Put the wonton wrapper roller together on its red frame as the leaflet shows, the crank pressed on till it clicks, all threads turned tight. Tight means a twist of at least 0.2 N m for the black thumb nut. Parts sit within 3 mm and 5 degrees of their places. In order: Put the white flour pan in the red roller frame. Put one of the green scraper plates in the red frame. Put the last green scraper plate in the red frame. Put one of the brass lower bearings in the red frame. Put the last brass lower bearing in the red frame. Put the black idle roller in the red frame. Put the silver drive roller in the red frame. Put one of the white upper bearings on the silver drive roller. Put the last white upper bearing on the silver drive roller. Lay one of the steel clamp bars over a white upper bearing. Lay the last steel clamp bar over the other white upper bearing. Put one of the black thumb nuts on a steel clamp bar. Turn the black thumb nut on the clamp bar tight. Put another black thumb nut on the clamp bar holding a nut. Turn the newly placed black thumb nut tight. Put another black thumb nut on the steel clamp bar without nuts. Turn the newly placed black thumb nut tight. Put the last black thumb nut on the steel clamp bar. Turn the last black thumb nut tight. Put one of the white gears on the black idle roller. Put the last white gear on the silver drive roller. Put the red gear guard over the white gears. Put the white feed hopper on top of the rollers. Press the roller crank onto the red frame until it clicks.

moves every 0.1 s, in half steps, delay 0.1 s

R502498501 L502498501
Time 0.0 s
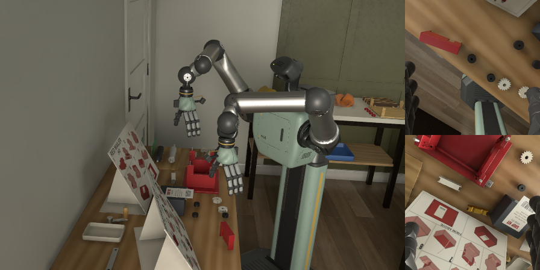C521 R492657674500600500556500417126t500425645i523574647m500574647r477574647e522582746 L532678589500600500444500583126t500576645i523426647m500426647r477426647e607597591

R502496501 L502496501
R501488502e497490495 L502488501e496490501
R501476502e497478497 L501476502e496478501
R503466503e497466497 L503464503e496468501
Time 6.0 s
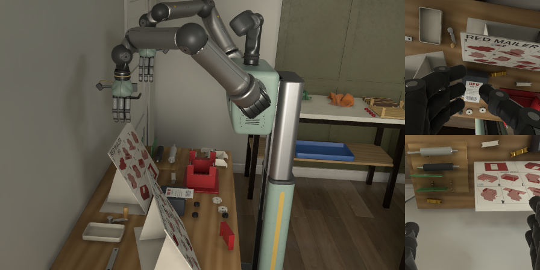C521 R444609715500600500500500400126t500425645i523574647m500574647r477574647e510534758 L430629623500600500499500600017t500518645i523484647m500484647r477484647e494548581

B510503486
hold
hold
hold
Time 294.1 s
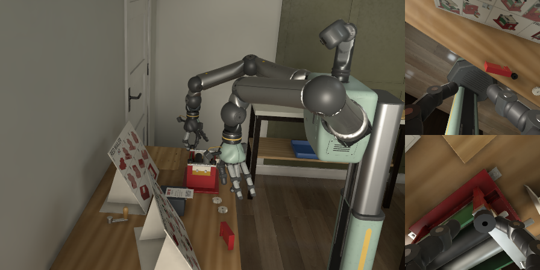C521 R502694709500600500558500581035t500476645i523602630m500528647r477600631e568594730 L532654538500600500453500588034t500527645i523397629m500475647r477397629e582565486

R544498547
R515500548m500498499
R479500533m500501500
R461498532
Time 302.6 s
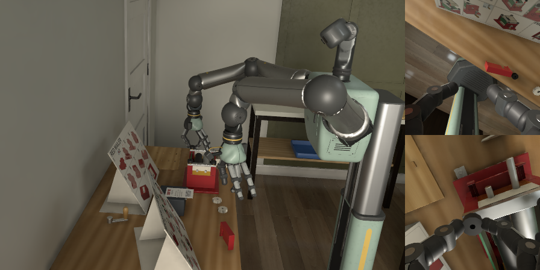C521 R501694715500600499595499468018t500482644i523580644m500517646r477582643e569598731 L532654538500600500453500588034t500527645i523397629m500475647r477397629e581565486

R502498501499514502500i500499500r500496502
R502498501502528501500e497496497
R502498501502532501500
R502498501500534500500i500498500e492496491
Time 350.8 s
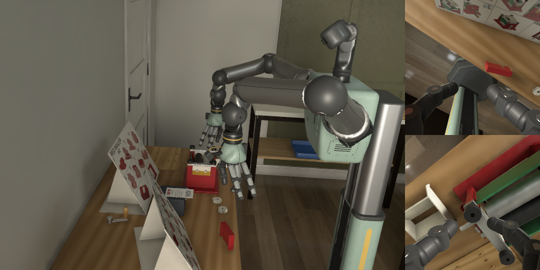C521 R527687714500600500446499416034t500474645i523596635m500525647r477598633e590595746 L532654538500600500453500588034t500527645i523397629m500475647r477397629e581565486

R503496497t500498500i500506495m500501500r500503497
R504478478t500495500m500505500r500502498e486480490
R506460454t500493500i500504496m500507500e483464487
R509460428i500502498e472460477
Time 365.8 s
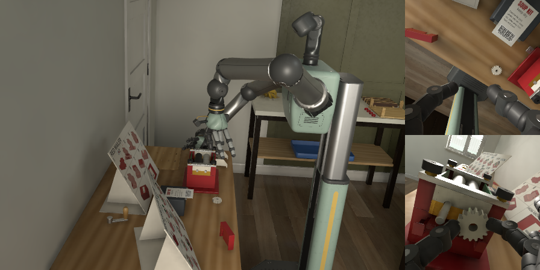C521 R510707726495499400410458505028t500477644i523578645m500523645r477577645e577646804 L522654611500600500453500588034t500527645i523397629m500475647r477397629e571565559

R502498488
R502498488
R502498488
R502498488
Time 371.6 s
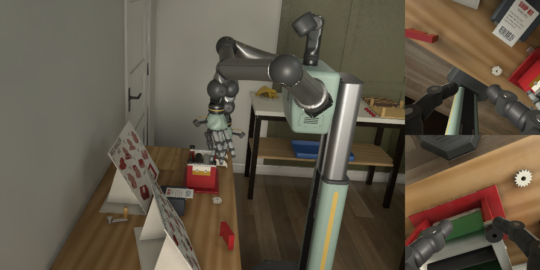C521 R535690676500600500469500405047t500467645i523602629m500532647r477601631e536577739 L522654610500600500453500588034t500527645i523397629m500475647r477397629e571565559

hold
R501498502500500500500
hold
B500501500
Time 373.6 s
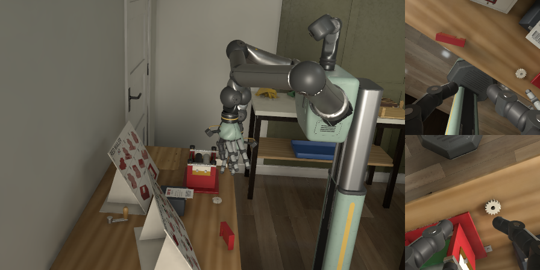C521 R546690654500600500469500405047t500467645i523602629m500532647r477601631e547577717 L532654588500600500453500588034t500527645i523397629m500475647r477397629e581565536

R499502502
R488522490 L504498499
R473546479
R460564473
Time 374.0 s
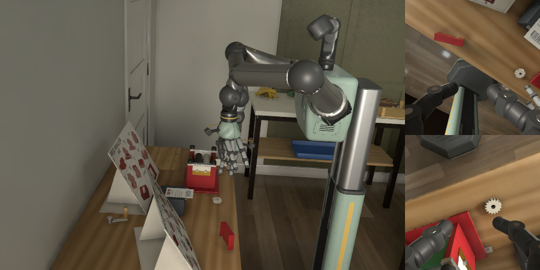C521 R541698651500600500469500405047t500467645i523602629m500532647r477601631e545582714 L532654588500600500453500588034t500527645i523397629m500475647r477397629e581565536

R452576473
R454580478e494560457
R462582482e498558460
R479568487
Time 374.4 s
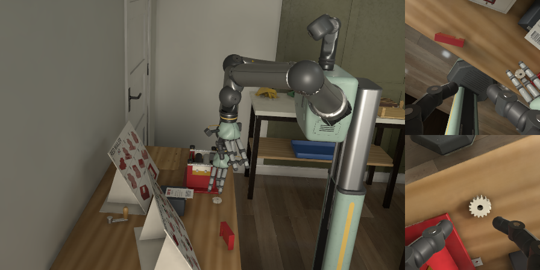C521 R532713646500600501469501405047t500467645i523602629m500532647r477601631e544595704 L532654588500600500453500588034t500527645i523397629m500475647r477397629e581565537

R493554494e497554489
R500528500
hold
hold
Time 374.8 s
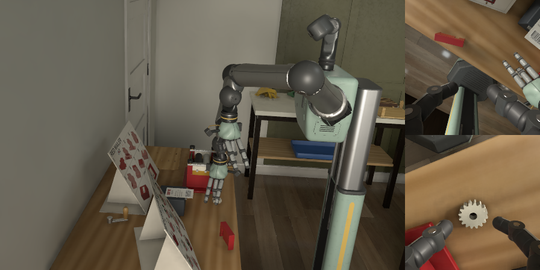C521 R531721645500600500469500405047t500467645i523602629m500532647r477601631e544602703 L532654588500600500453500588034t500527645i523397629m500475647r477397629e581565536

hold
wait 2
R501500502
R502506501
R504510501
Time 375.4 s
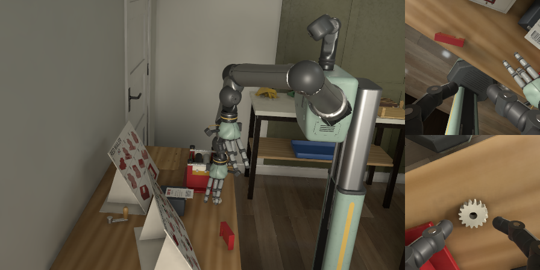C521 R531721645500600500469500405047t500467645i523602629m500532647r477601631e544603703 L532654588500600500453500588034t500527645i523397629m500475647r477397629e581565537

R504510499
R502508499
R502508501
R504510501e499520502
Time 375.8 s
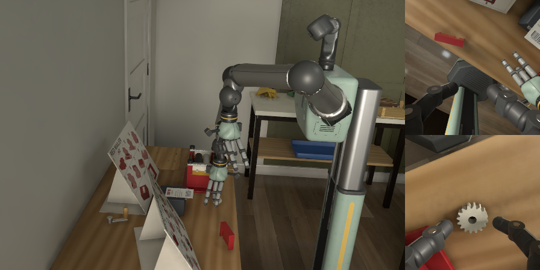C521 R531724645500600500469500405047t500467645i523602629m500532647r477601631e544604702 L532654588500600500453500588034t500527645i523397629m500475647r477397629e581565537

R502510501e500522506 Le498500501
R501510502e501522504
R501508502
R503508503
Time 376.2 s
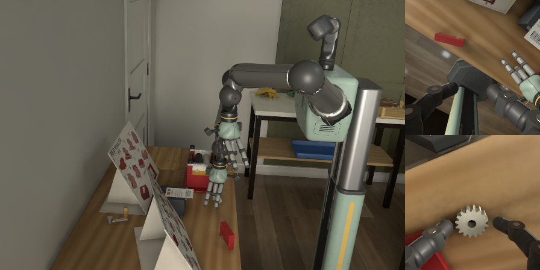C521 R531726645500600500469500405047t500467645i523602629m500532647r477601631e544609703 L532654588500600500453500588034t500527645i523397629m500475647r477397629e581565537

R502500501
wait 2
Rt500503500m500497500r500502498
Rt500506500m500494500
Rt500509500m500490500
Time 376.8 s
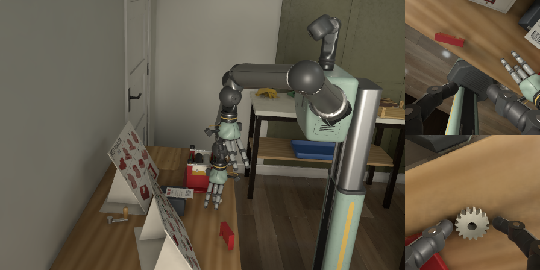C521 R531727645500600500469500405045t500468645i523602629m500531646r477601631e544609703 L532654588500600500453500588034t500527645i523397629m500475647r477397629e581565537

Rm500493500
Rt500509498i500498502m500487496r500501499
Rt500522492i500495504m500467485r500499501
Rt500534483i500494505m500452470r500496503
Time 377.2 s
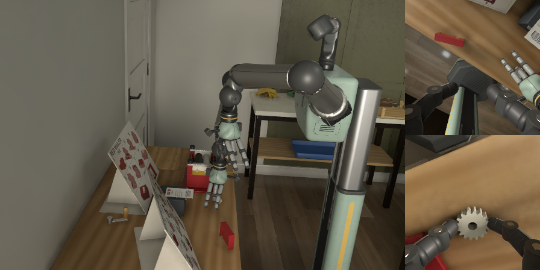C521 R531727645500600500469500405031t500475645i523602630m500523646r477600632e544609703 L532654588500600500453500588034t500527645i523397629m500475647r477397629e581565537

Rt500536481i500494505m500450467r500494505
Rt500537480i500494505m500450466r500493505
Rt500536481i500493505r500494505
Ri500493505r500494504
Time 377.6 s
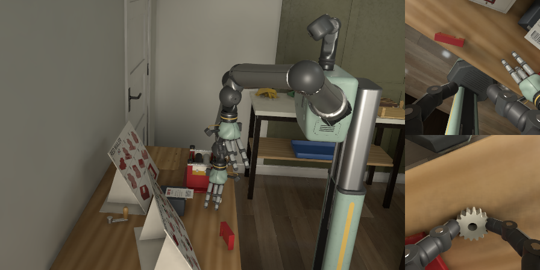C521 R531727645500600500469500405028t500476644i523594636m500522645r477593637e544609703 L532654588500600500453500588034t500527645i523397629m500475647r477397629e581565537

Ri500493504r500494504
Ri500493504
R501484502498500499500i500494504r500496502
R502452507494502500500i500493503
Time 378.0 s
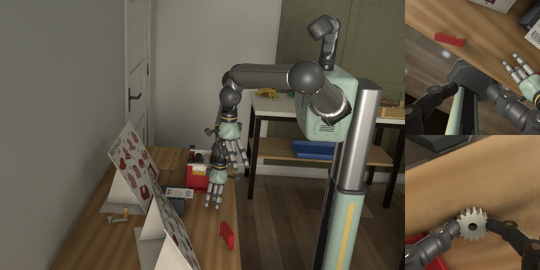C521 R531726645500600500469500405028t500476644i523586641m500522645r477587641e544608703 L532654588500600500453500588034t500527645i523397629m500475647r477397629e581565537

R502424515487508500500i500495502r500497501
R500406529479514500500i500498501r500496502
R497400543471518498500i500497501r500495502e501446628
R496400553470520497500
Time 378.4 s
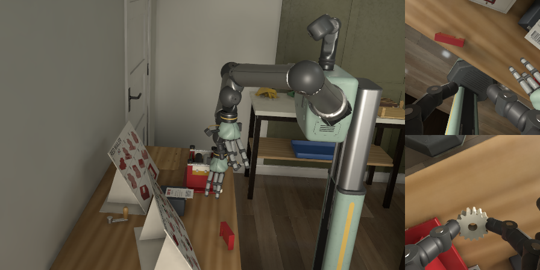C521 R531709649499599488462489408028t500476644i523581644m500522645r477583643e543597725 L532654588500600500453500588034t500527645i523397629m500475647r477397629e581565537

R498406556470520497500r500496502
R497408558468520495500
R495408557469518493500e553476629
R493404558469518493500
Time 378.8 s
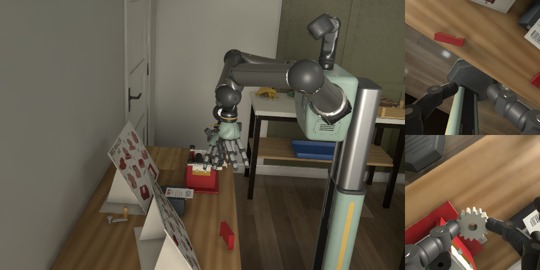C521 R529686662498593462447467422028t500476644i523577645m500522645r477578645e552590755 L532654588500600500453500588034t500527645i523397629m500475647r477397629e581565536

R495406557469518493500
R497410558469518491500
R496414561470516489500
R494420569470516489500
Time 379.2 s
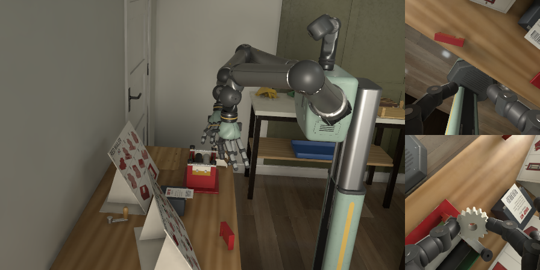C521 R528665675497581442435454439028t500476644i523577645m500522645r477578645e569590780 L532654588500600500453500588034t500527645i523397629m500475647r477397629e582565536

R492436581470516489500e589516577
R489460597468516488500e594526570
R489486605469514486500e587536558
R488504609469512484500e575538543
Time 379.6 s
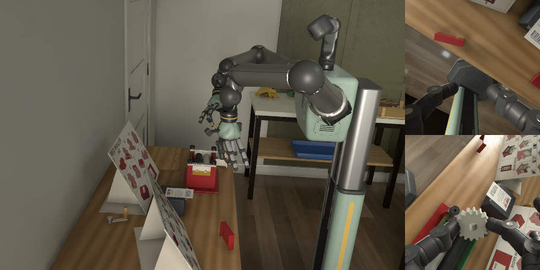C521 R526656692496568427426449457028t500476644i523577645m500522645r477578645e590595796 L532654588500600500453500588034t500527645i523397629m500475647r477397629e581565536

R490524602469512484500e560540531
R491546591469512484500e541534517
R491568579469510484500e517536507
R492584567469508484500
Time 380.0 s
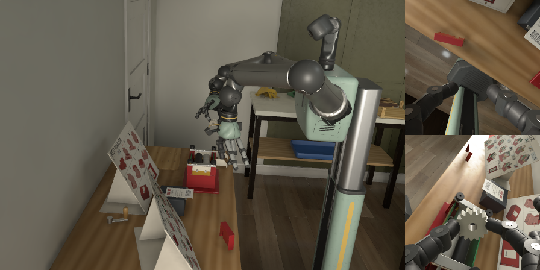C521 R523665715496547412416451478028t500476644i523577645m500522645r477578645e600603801 L532654588500600500453500588034t500527645i523397629m500475647r477397629e581565536

R494592561470508483500
R494592561470508483500
R495590559469508484500
R495590557470506483500
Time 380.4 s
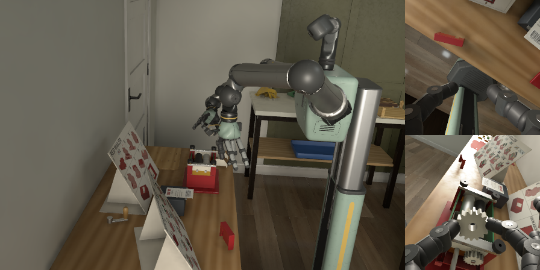C521 R521685729495525403409459494028t500476644i523577645m500522645r477578645e596617798 L532654588500600500453500588034t500527645i523397629m500475647r477397629e581565536

R496588555472504483500
R496582549474502484500
R497574537476502484500
R498554501481502488500
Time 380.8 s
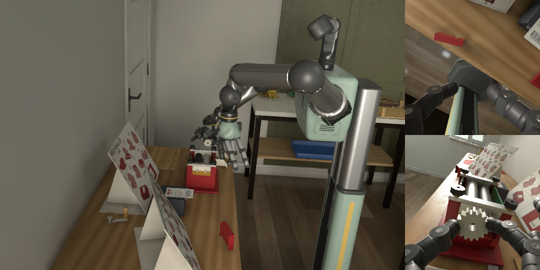C521 R520701739496507400405469502028t500476644i523577645m500522645r477578645e589639787 L532654589500600500453500588034t500527645i523397629m500475647r477397629e582565536

R499532470488502492500
R499510470
hold
hold
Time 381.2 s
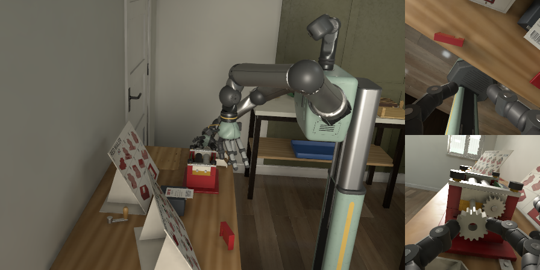C521 R520708736495500400404474505028t500476644i523577645m500522645r477578645e588646783 L532654588500600500453500588034t500527645i523397629m500475647r477397629e581565536

hold
hold
hold
R501498496
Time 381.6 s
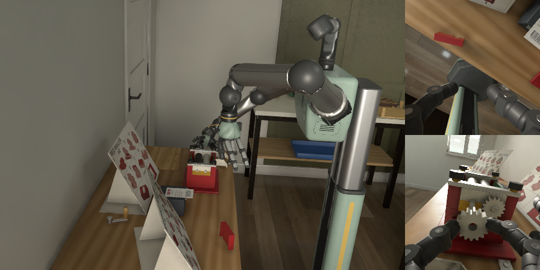C521 R519707736495500400404474505028t500476644i523577645m500522645r477578645e588645783 L532654588500600500453500588034t500527645i523397629m500475647r477397629e581565536

hold
hold
hold
R501496496
R502496492
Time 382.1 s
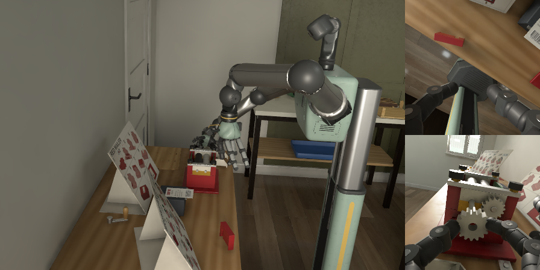C521 R519707736495500400404474505028t500476644i523577645m500522645r477578645e588645783 L532654588500600500453500588034t500527645i523397629m500475647r477397629e581565536

R503496489
R504496487500498500500
R502496488
R502498488
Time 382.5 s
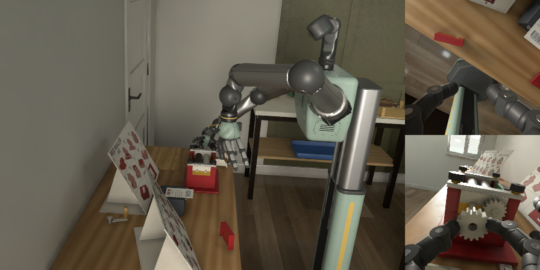C521 R519707734496500400404474504028t500476644i523577645m500522645r477578645e588645783 L532654588500600500453500588034t500527645i523397629m500475647r477397629e581565536

R502498488
R502498488
R502498488
R502498488
